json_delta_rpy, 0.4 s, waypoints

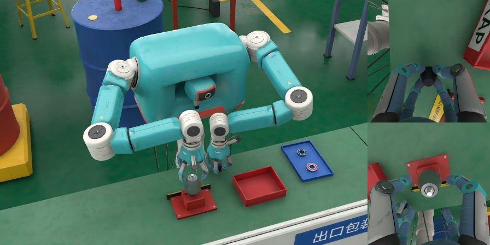R 397 -127 171, 0 0 -100, -86 -51 0, 81, tips 0 -47 123, 47 0 123, 0 48 123, -48 0 123. L 286 14 36, 0 0 -100, 58 82 0, 23, tips 0 18 122, 18 0 123, 0 -18 123, -18 0 122. Base. Camera 1435 -474 1304, -73 23 -64, 32 95 -4

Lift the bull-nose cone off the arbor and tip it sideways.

{"right": {"position": {"x": 1.9, "y": -1.1, "z": -17.1}, "grip": 0.56, "thumb": {"thumb_x": 0.0, "thumb_y": 5.0, "thumb_z": 0.0}, "index": {"index_x": -5.0, "index_y": 0.0, "index_z": 0.0}, "middle": {"middle_x": 0.0, "middle_y": -5.0, "middle_z": 0.0}, "ring": {"ring_x": 5.0, "ring_y": 0.0, "ring_z": 0.0}}, "left": {"position": {"x": 0.8, "y": -0.8, "z": -12.4}, "rotation": {"roll": 0.0, "pitch": 0.0, "yaw": 0.1}, "grip": 0.06, "thumb": {"thumb_x": 0.0, "thumb_y": -28.8, "thumb_z": -20.9}, "index": {"index_x": -41.9, "index_y": -1.0, "index_z": -37.9}, "middle": {"middle_x": 1.0, "middle_y": 41.9, "middle_z": -36.9}, "ring": {"ring_x": 39.9, "ring_y": -1.0, "ring_z": -34.9}}}
